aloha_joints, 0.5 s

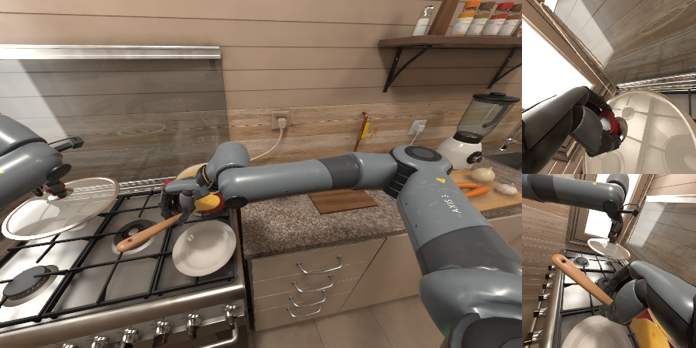R joints 82 56 -73 123 76 -37 46, 487 109 180, -12 35 -93, 62 76 21, 15, tips 17 31 123, 25 62 124, 6 61 124, -14 60 121. L joints 53 77 -39 101 47 -90 74, 646 427 216, 9 9 -99, -71 -69 -12, 28, tips 17 -22 123, 26 -69 124, 6 -64 123, -14 -62 121. Torso joints 647. Base. Head -15 34. Camera 136 -22 521, 80 -22 -56, -26 -97 0
[0.925, 1.339, -0.687, 1.758, 0.817, -1.569, 1.296, 0.29, 0.017, -0.022, 0.123, 0.026, -0.069, 0.124, 0.006, -0.064, 0.123, -0.014, -0.062, 0.121, 1.439, 0.980, -1.266, 2.144, 1.324, -0.648, 0.806, 0.15, 0.017, 0.031, 0.123, 0.025, 0.062, 0.124, 0.006, 0.061, 0.124, -0.014, 0.060, 0.121, 0.647, 0.000, 0.000, 0.000, -0.263, 0.595]

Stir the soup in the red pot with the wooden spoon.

[0.937, 1.346, -0.695, 1.761, 0.826, -1.571, 1.297, 0.14, 0.021, -0.047, 0.117, 0.025, -0.052, 0.120, 0.006, -0.053, 0.118, -0.014, -0.062, 0.121, 1.401, 0.923, -1.166, 1.917, 1.429, -0.477, 0.902, 0.00, 0.019, 0.054, 0.114, 0.024, 0.048, 0.120, 0.006, 0.054, 0.121, -0.014, 0.057, 0.119, 0.646, 0.000, 0.000, 0.000, -0.261, 0.595]
